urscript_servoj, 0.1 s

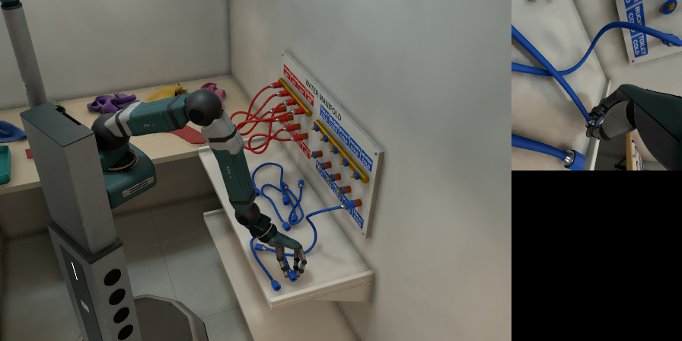R joints 65 59 107 -33 -39, 290 -528 820, -24 -39 -89, 82 -57 4, 15, tips 10 32 126, 23 61 128, 3 64 129. Torso joints 718. Base. Camera -600 -1247 2046, 58 56 -59, 70 -72 0
servoj([1.1423, 1.0317, 1.8721, -0.5751, -0.6843])
rq_move(214)
set_thumb([0.010, 0.032, 0.126])
set_index([0.023, 0.061, 0.128])
set_middle([0.003, 0.064, 0.129])
set_torso([0.718])
set_base([0.000, 0.000, 0.0000])

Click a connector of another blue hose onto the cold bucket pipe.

servoj([1.0819, 0.9750, 1.9060, -0.5161, -0.8549])
rq_move(254)
set_thumb([0.014, 0.063, 0.115])
set_index([0.021, 0.045, 0.123])
set_middle([0.004, 0.048, 0.122])
set_base([0.000, 0.000, -0.0003])
